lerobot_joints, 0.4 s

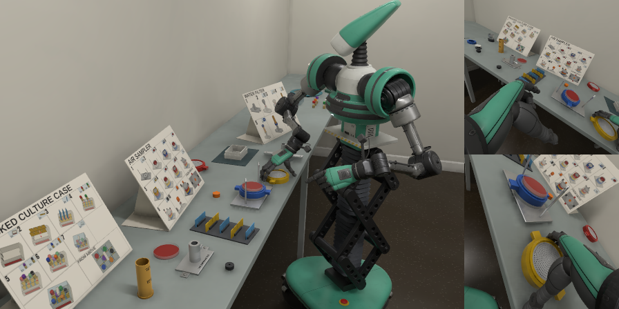R joints 21 48 -71 128 -4 -84 82, 312 -110 3, 0 -3 -100, 99 -10 0, 96, tips 15 -30 113, 21 122 113, 4 123 114, -13 123 111, -28 117 92. L joints -16 28 31 115 88 -75 9, 377 290 181, 0 -82 -57, -100 0 0, 68, tips 15 9 124, 15 -103 124, 6 -44 74, -10 -40 66, -21 -39 60. Torso joints 363. Base. Camera 1244 1450 828, -38 -85 -36, -91 41 -1
{"right_j1.pos": 21.3, "right_j2.pos": 47.5, "right_j3.pos": -71.4, "right_j4.pos": 128.5, "right_j5.pos": -4.1, "right_j6.pos": -83.6, "right_j7.pos": 81.9, "right_grip.pos": 100, "right_thumb_x.pos": 14.8, "right_thumb_y.pos": -29.5, "right_thumb_z.pos": 113.1, "right_index_x.pos": 21.4, "right_index_y.pos": 122.3, "right_index_z.pos": 113.1, "right_middle_x.pos": 4.3, "right_middle_y.pos": 123.3, "right_middle_z.pos": 114.4, "right_ring_x.pos": -12.5, "right_ring_y.pos": 123.2, "right_ring_z.pos": 110.8, "right_little_x.pos": -28.3, "right_little_y.pos": 117.5, "right_little_z.pos": 91.9, "left_j1.pos": -15.6, "left_j2.pos": 27.9, "left_j3.pos": 31.0, "left_j4.pos": 115.4, "left_j5.pos": 88.2, "left_j6.pos": -74.9, "left_j7.pos": 9.5, "left_grip.pos": 70, "left_thumb_x.pos": 15.1, "left_thumb_y.pos": 9.3, "left_thumb_z.pos": 123.8, "left_index_x.pos": 15.2, "left_index_y.pos": -102.9, "left_index_z.pos": 124.3, "left_middle_x.pos": 6.1, "left_middle_y.pos": -43.8, "left_middle_z.pos": 73.9, "left_ring_x.pos": -9.9, "left_ring_y.pos": -40.3, "left_ring_z.pos": 65.8, "left_little_x.pos": -21.5, "left_little_y.pos": -38.8, "left_little_z.pos": 59.7, "t1.pos": 362.9, "forward.pos": 0.0, "left.pos": 0.0, "turn_left.pos": 0.0}

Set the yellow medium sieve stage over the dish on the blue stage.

{"right_j1.pos": 21.7, "right_j2.pos": 47.7, "right_j3.pos": -70.7, "right_j4.pos": 129.6, "right_j5.pos": -3.1, "right_j6.pos": -84.7, "right_j7.pos": 81.3, "right_grip.pos": 100, "right_thumb_x.pos": 15.1, "right_thumb_y.pos": -26.4, "right_thumb_z.pos": 114.4, "right_index_x.pos": 21.4, "right_index_y.pos": 117.4, "right_index_z.pos": 117.3, "right_middle_x.pos": 4.3, "right_middle_y.pos": 115.6, "right_middle_z.pos": 120.3, "right_ring_x.pos": -12.5, "right_ring_y.pos": 115.4, "right_ring_z.pos": 116.8, "right_little_x.pos": -27.9, "right_little_y.pos": 106.8, "right_little_z.pos": 101.1, "left_j1.pos": -15.6, "left_j2.pos": 27.9, "left_j3.pos": 31.0, "left_j4.pos": 115.4, "left_j5.pos": 88.2, "left_j6.pos": -75.0, "left_j7.pos": 9.5, "left_grip.pos": 71, "left_thumb_x.pos": 14.4, "left_thumb_y.pos": 9.6, "left_thumb_z.pos": 124.2, "left_index_x.pos": 15.2, "left_index_y.pos": -103.8, "left_index_z.pos": 124.0, "left_middle_x.pos": 6.1, "left_middle_y.pos": -43.9, "left_middle_z.pos": 73.7, "left_ring_x.pos": -10.0, "left_ring_y.pos": -40.3, "left_ring_z.pos": 65.5, "left_little_x.pos": -21.3, "left_little_y.pos": -38.8, "left_little_z.pos": 59.8, "t1.pos": 362.9, "forward.pos": -0.1, "left.pos": 0.0, "turn_left.pos": 0.0}
